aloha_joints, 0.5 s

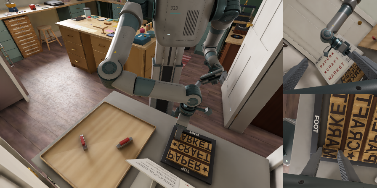R joints 64 18 -91 98 -115 86 17, 528 -17 881, 0 -1 -100, 90 -43 0, 44. L joints -42 14 -4 137 111 -21 36, 360 129 1059, 83 -54 15, -32 -67 -67, 128. Torso joints 847. Base. Camera 968 -223 1530, -75 1 -66, 0 100 2
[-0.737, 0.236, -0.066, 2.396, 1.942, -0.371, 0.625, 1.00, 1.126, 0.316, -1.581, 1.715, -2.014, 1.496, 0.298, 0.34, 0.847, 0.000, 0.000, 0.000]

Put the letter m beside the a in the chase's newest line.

[-0.737, 0.238, -0.067, 2.397, 1.941, -0.370, 0.626, 1.00, 1.119, 0.324, -1.584, 1.703, -2.020, 1.483, 0.282, 0.27, 0.847, 0.000, 0.000, 0.000]
